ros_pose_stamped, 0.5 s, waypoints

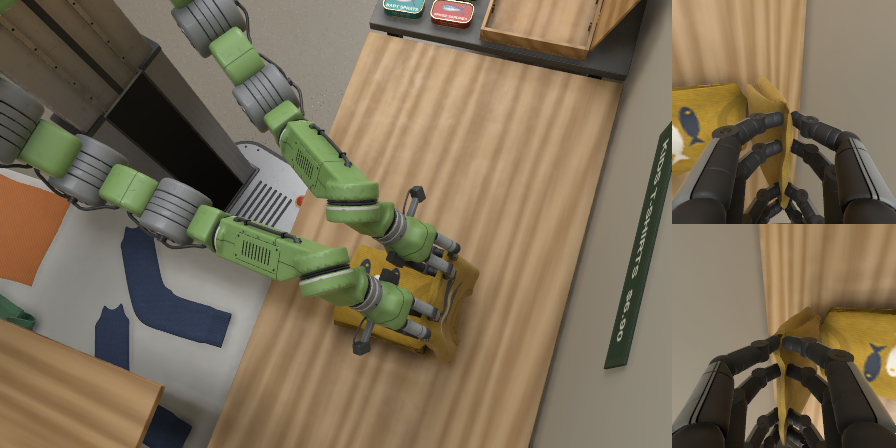R 774 -76 1034, 56 13 -82, -79 -19 -58, 0, tips 18 -10 144, 18 6 142, -18 8 143, -18 -9 144. L 748 36 1035, 56 12 -82, 79 19 58, 3, tips 18 12 145, 18 -7 142, -18 -8 143, -18 12 145. Base. Camera 865 -171 2052, -30 15 -94, 81 56 -17
right_pose: {position: {x: 0.7743, y: -0.0756, z: 1.0338}, orientation: {x: -0.748, y: 0.591, z: -0.189, w: 0.236}}
right_gripper: {position: 0.0000}
right_thumb: {thumb_x: 0.0184, thumb_y: -0.0100, thumb_z: 0.1442}
right_index: {index_x: 0.0184, index_y: 0.0056, index_z: 0.1424}
right_middle: {middle_x: -0.0184, middle_y: 0.0077, middle_z: 0.1432}
right_ring: {ring_x: -0.0184, ring_y: -0.0094, ring_z: 0.1439}
left_pose: {position: {x: 0.7480, y: 0.0357, z: 1.0345}, orientation: {x: 0.592, y: 0.747, z: 0.235, w: 0.191}}
left_gripper: {position: 0.0031}
left_thumb: {thumb_x: 0.0184, thumb_y: 0.0118, thumb_z: 0.1446}
left_index: {index_x: 0.0184, index_y: -0.0072, index_z: 0.1422}
left_middle: {middle_x: -0.0184, middle_y: -0.0078, middle_z: 0.1429}
left_ring: {ring_x: -0.0184, ring_y: 0.0122, ring_z: 0.1448}
base: {forward: 0.0000, left: 0.0000, turn_left: 0.000}

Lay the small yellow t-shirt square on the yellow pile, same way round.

right_pose: {position: {x: 0.7205, y: -0.0900, z: 1.0066}, orientation: {x: -0.745, y: 0.587, z: -0.196, w: 0.249}}
right_thumb: {thumb_x: 0.0184, thumb_y: 0.0152, thumb_z: 0.1291}
right_index: {index_x: 0.0184, index_y: -0.0259, index_z: 0.1213}
right_middle: {middle_x: -0.0184, middle_y: -0.0258, middle_z: 0.1204}
right_ring: {ring_x: -0.0184, ring_y: 0.0254, ring_z: 0.1207}
left_pose: {position: {x: 0.6937, y: 0.0218, z: 1.0070}, orientation: {x: 0.588, y: 0.745, z: 0.248, w: 0.197}}
left_gripper: {position: 0.0000}
left_thumb: {thumb_x: 0.0180, thumb_y: -0.0137, thumb_z: 0.1299}
left_index: {index_x: 0.0184, index_y: 0.0248, index_z: 0.1214}
left_middle: {middle_x: -0.0184, middle_y: 0.0240, middle_z: 0.1219}
left_ring: {ring_x: -0.0184, ring_y: -0.0245, ring_z: 0.1208}
base: {forward: 0.0000, left: -0.0001, turn_left: 0.000}
